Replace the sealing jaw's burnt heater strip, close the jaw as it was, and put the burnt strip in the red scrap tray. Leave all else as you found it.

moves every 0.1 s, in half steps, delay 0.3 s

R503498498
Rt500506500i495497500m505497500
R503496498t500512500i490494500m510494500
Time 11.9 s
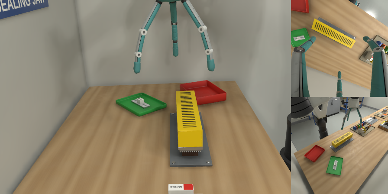C522 R511552433500600500487500401175t500404700i583548700m417548700e515492524

Rt500512500i490494500m510494500
Rt500511500i491495500m509495500
Rt500511500i490495500m510495500
Rt500511500i491495500m509495500
Rt500511500i491495500m509495500
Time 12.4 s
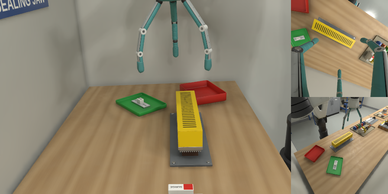C522 R511552433500600500487500401157t500415700i574542700m426542700e515492524

Rt500511500i491494500m509494500
Rt500511500i491494500m509494500
Rt500509500i490494500m510494500
R502498496t500507500i490495500m510495500
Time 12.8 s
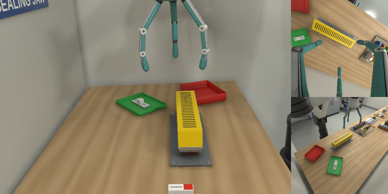C522 R511552433500600500487500401130t500429700i562536700m438536700e515492524

R504496495t500526497i468482496m532482496
Rt500502500i498499500m502499500
Rt500494500i508504500m492504500
hold
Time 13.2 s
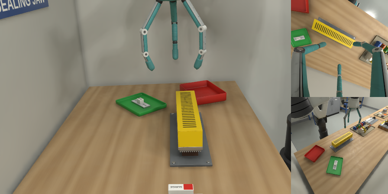C522 R511552433500600500487500401103t500442700i550529700m450529700e515492524

hold
hold
hold
hold
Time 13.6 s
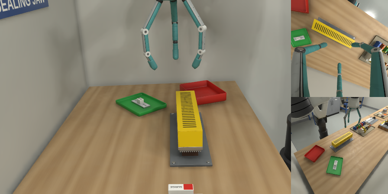C522 R511552433500600500487500401098t500444699i548527700m452527700e515492524

R500500500 B499501500
R500500503 B499502500
R498498504 B498503500
R498498504 B498504500
R498498507 B497504500
R497498510 B497505500
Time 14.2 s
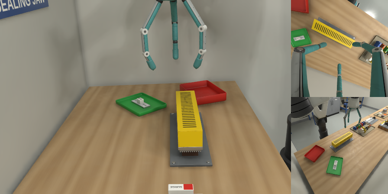C522 R511552433500600500487500401101t500443699i550528699m450528699e516492523

R497498512 B496506500
R495498514 B496506500
R494498515 B496507500
R493498518 B495508500
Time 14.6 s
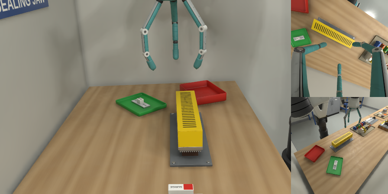C522 R511552433500600500487500401101t500443699i550528699m450528699e517492523

R493500520 B495509500
R493500520 B494509500
R491498522 B494509500
R489498526 B493510501
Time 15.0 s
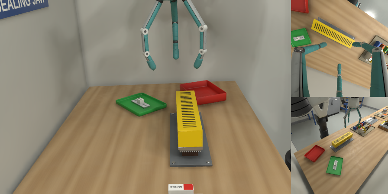C522 R511552433500600500487500401101t500443699i550528699m450528699e519493523

R489498526 B493511501
R489498528 B493511500
R488498527 B493512500
R487498530 B492512500
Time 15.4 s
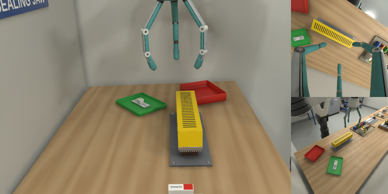C522 R512552432500600500487500401101t500443699i550528699m450528699e522493522

R487498532 B492513500
R489498531 B492513500
R485498534 B492514500
R485498534 B491514500
